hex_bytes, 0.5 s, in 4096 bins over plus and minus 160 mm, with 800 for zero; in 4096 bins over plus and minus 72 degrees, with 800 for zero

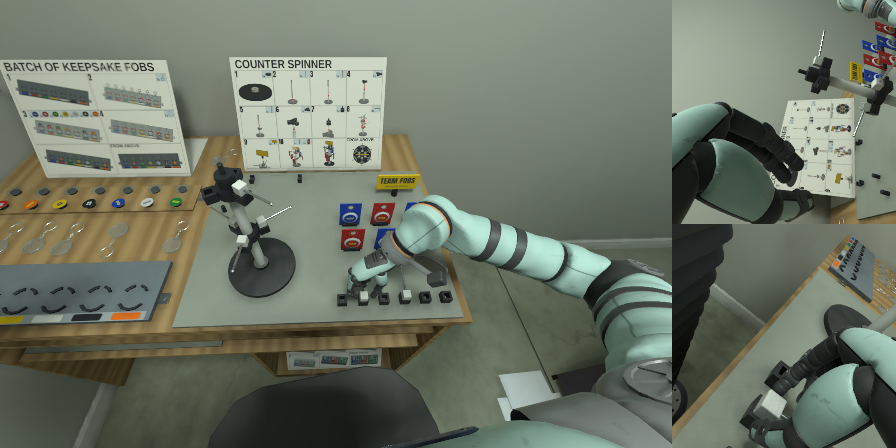R 65 508 211, 1 98 -20, -100 0 -5, 14, tips 13 20 105, 13 58 105, 5 36 62. L -412 240 151, 10 80 59, -78 43 -45, 14, tips 12 -26 105, 20 -53 106, 6 -53 105. Base. Head -10 48. Camera 551, 1 79 61, 100 -1 0

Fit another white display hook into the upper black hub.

80780A7EC7FE80280EEDC8028438008007C5800800800800800800800800800800D1D800800800800800800800800800800800800800800
